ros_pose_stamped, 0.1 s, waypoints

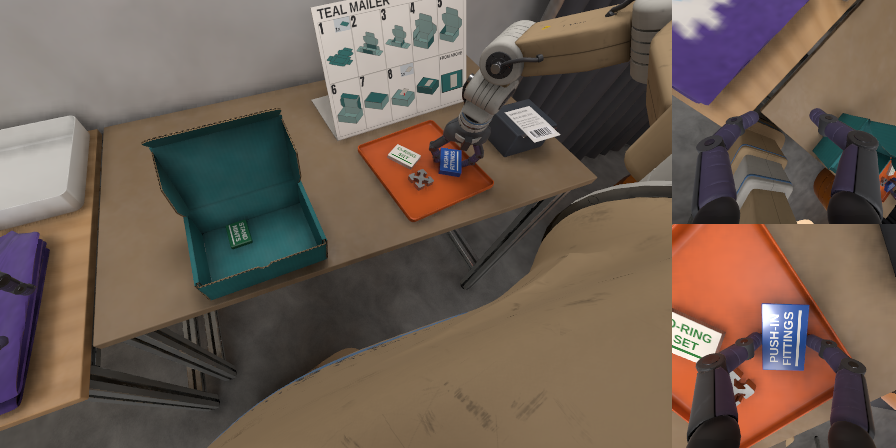R 369 -589 22, 15 -16 -97, -73 -68 0, 49, tips 0 -33 147, 0 33 147. L 441 269 148, 37 -19 -91, 52 -77 37, 60, tips 0 39 146, 0 -38 146. Base. Head -34 57. Camera 77 -40 590, 44 -30 -84, -56 -83 0
right_pose: {position: {x: 0.3691, y: -0.5885, z: 0.0216}, orientation: {x: 0.911, y: -0.397, z: 0.102, w: 0.046}}
right_gripper: {position: 0.0493}
right_thumb: {thumb_x: 0.0000, thumb_y: -0.0329, thumb_z: 0.1466}
right_index: {index_x: 0.0000, index_y: 0.0330, index_z: 0.1472}
left_pose: {position: {x: 0.4411, y: 0.2686, z: 0.1479}, orientation: {x: 0.928, y: 0.305, z: 0.149, w: 0.152}}
left_gripper: {position: 0.0601}
left_thumb: {thumb_x: 0.0000, thumb_y: 0.0386, thumb_z: 0.1458}
left_index: {index_x: 0.0000, index_y: -0.0381, index_z: 0.1463}
base: {forward: 0.0000, left: 0.0000, turn_left: 0.000}
head: {pan: -0.599, tilt: 1.001}

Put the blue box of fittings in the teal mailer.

right_pose: {position: {x: 0.3693, y: -0.5888, z: 0.0213}, orientation: {x: 0.911, y: -0.397, z: 0.102, w: 0.046}}
right_gripper: {position: 0.0000}
right_thumb: {thumb_x: 0.0000, thumb_y: -0.0090, thumb_z: 0.1383}
right_index: {index_x: 0.0000, index_y: -0.0023, index_z: 0.1334}
left_pose: {position: {x: 0.4403, y: 0.2693, z: 0.1472}, orientation: {x: 0.928, y: 0.306, z: 0.146, w: 0.155}}
left_gripper: {position: 0.0600}
left_thumb: {thumb_x: 0.0000, thumb_y: 0.0385, thumb_z: 0.1455}
left_index: {index_x: 0.0000, index_y: -0.0384, index_z: 0.1463}
base: {forward: 0.0000, left: -0.0001, turn_left: 0.001}
head: {pan: -0.588, tilt: 0.998}
